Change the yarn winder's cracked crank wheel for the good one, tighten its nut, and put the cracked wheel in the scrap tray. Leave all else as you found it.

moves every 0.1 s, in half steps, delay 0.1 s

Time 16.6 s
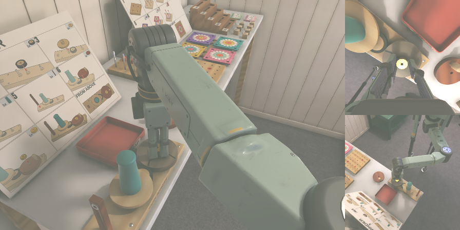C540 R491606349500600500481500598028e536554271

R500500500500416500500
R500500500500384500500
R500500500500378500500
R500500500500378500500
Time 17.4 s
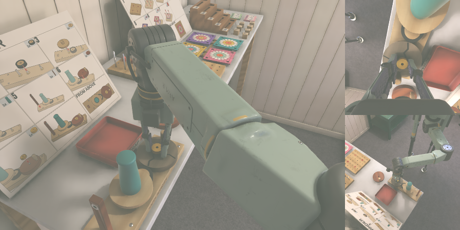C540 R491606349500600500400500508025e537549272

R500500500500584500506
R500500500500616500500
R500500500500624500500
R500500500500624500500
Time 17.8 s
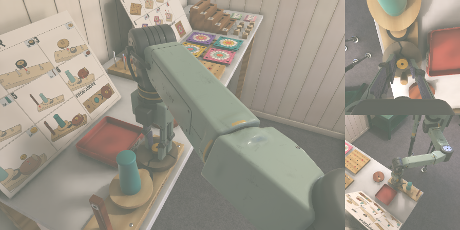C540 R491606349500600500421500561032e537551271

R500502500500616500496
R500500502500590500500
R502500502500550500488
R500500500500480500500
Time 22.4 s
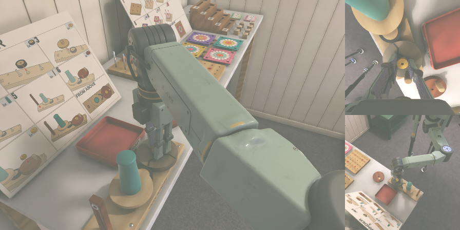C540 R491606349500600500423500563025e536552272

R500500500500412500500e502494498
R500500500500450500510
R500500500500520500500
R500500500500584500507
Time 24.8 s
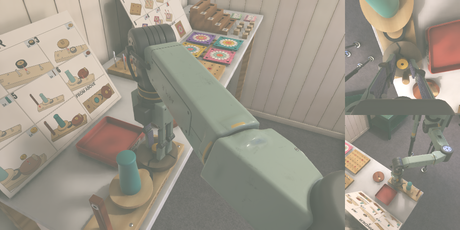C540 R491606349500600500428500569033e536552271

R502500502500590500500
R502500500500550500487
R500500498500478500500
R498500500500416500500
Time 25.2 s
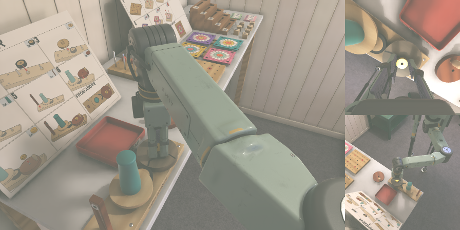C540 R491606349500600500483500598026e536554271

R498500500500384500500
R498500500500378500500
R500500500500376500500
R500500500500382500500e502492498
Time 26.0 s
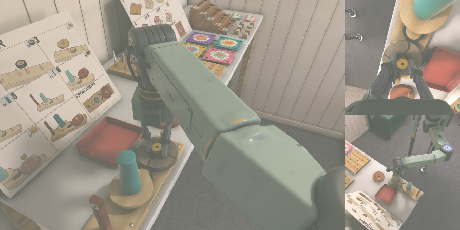C540 R491606349500600500400500504025e537550271

hold
R500500500500548500510
R500500500500598500507
R500500500500620500500
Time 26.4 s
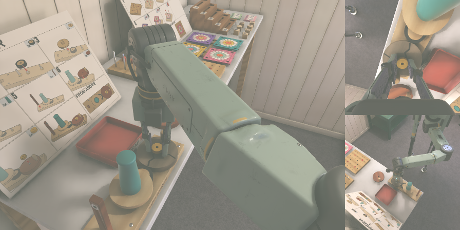C540 R491606349500600500401500512026e537550271

R500500500500622500500
R500500500500622500500
R500502500500616500497
R500502500500590500500
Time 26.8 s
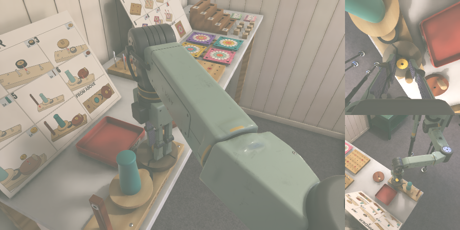C540 R491606349500600500444500583032e536554271

R500500500500552500488
R500498500500480500500
R500500500500416500500
R500500500498384500500
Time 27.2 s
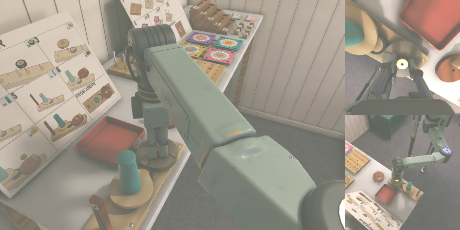C540 R491606349500600500475500597026e536555271

R500500500498378500500
R500500500500378500500
R500500500500384500500
R500500500500412500490
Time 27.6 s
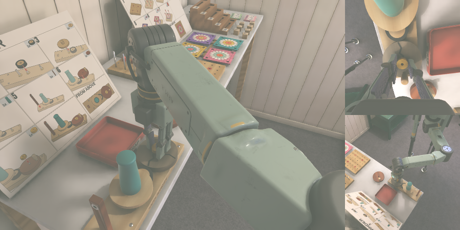C540 R491606349500600500411500545025e536551271

R500500500500450500510
R500500500500520500500
R500500500500584500507
R500500500500616500500
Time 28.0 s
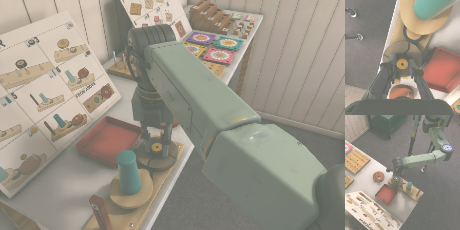C540 R491606349500600500401500514032e537550272

R500500500500622500500
R500500500500622500500
R500500502500618500496
R502500500500588500500
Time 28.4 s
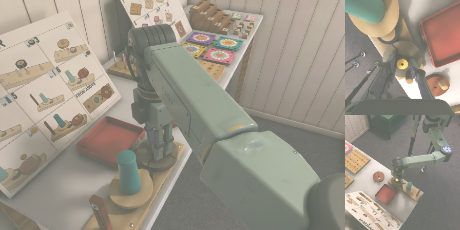C540 R491606349500600500445500583033e536553271

R502500500500550500487
R500500500500478500500
R498500500500416500500
R498500500500384500500
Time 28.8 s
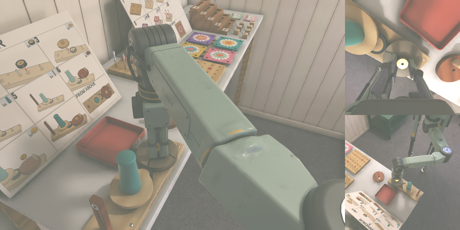C540 R491606349500600500475500597026e536554271

R498500500500378500500
R498500500500378500500
R500500500500384500500e502490500
R500500500500410500500
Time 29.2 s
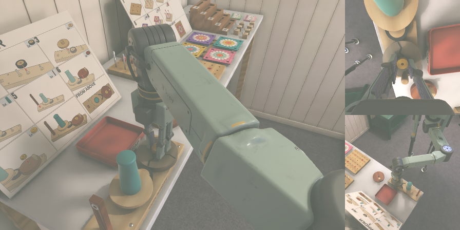C540 R491606349500600500411500546025e537551271

R500500500500450500510
R500500500500520500500
R500500500500584500507
R500500500500616500500
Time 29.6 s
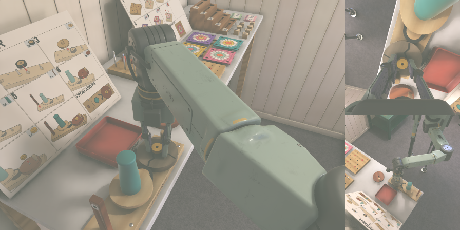C540 R491606349500600500401500514029e537550271

R500500500500620500500
R500500500500624500500
R500500500500618500497
R500500500500592500500
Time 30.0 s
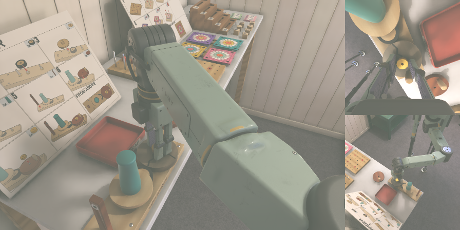C540 R491606349500600500444500583032e536553271

R500500500500550500488
R500500500500480500500
R500500500500416500500
R500500500500384500500
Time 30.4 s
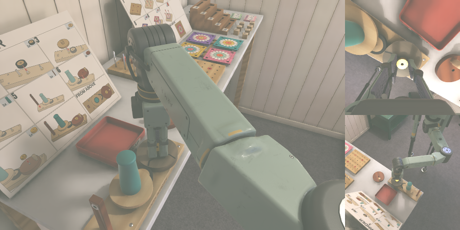C540 R491606349500600500475500597026e536555271

R500500500498378500500
R500500500500380500500
R500500500500384500490
R500500500500410500500
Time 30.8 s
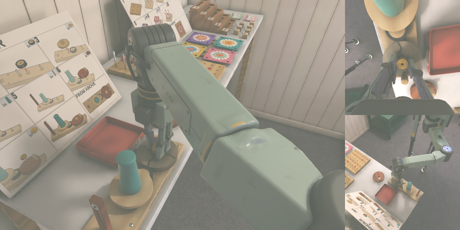C540 R491606349500600500411500546025e537551271

R500500500500442500500
R500500500500472500500
R500500500500490500500
hold
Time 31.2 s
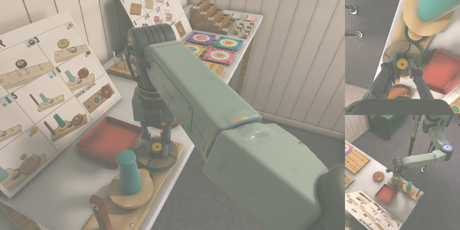C540 R491606349500600500400500500025e537549271

hold
R500500500500548500510
R500500500500598500508
R500500500500622500500
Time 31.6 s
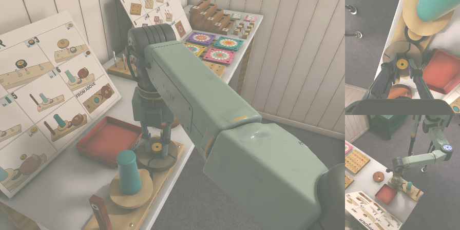C540 R491606349500600500401500511025e537550271

R502500500500620500500
R502500502500624500500
R500500502500616500496
R500500500500590500500
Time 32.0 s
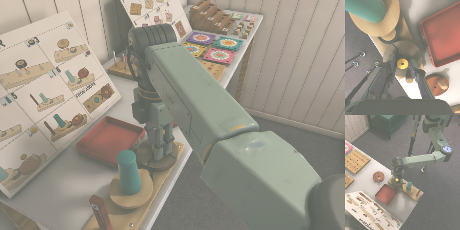C540 R491606349500600500444500583033e536553271

R500500498500548500487
R500500500500480500500
R500500502500418500500
R500500500500384500500e499492504
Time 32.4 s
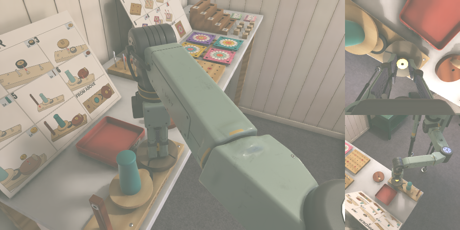C540 R491606349500600500476500597026e536554271

R500500500500380500500
R500500500500376500500
R500500500500382500500
R500500500500410500500
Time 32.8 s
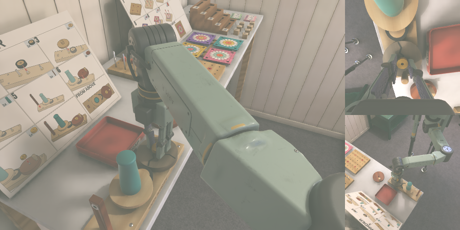C540 R491606349500600500411500545025e536552271

R500500500500452500510
R500500500500522500500
R500500500500584500506
R500500500500614500500
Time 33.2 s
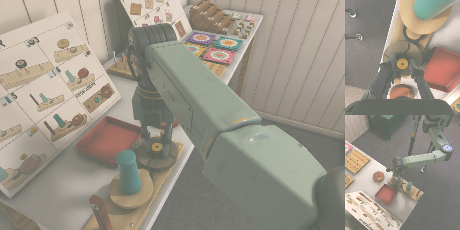C540 R491605349500600500401500514033e537550271

R500500500500622500500
R500500500500624500500
R500500500500616500496
R500500500498588500500
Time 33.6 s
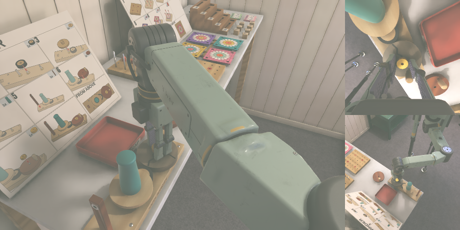C540 R491605349500600501445500583033e536554271

R500500500498548500487
R500500502500480500500
R500500500500418500500
R500500500500386500500
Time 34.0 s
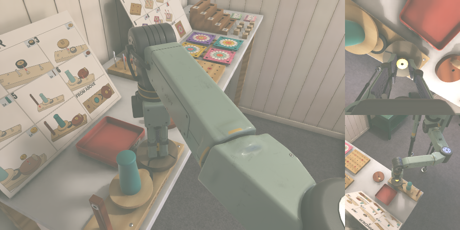C540 R491605349500600500475500597026e536554272

R500500500500376500500
R500500500500376500500
R500500500500382500500
R500500500500410500500
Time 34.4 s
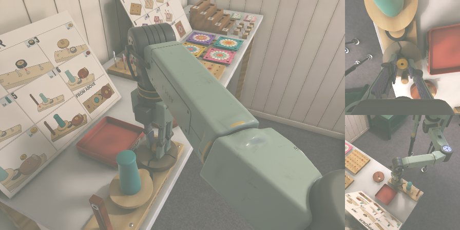C540 R491605349500600500411500546025e536551272

R500500500500452500510
R500500500500520500500
R500500500500584500507
R500500500500618500500
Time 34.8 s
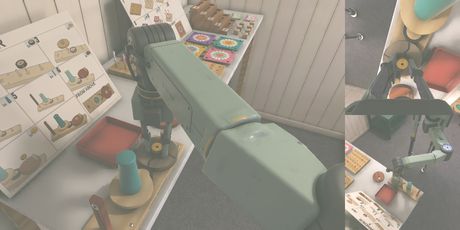C540 R491605349500600500401500513030e537550272

R500500500500620500500
R500500500500622500500
R500500500500618500497
R502502500500590500500
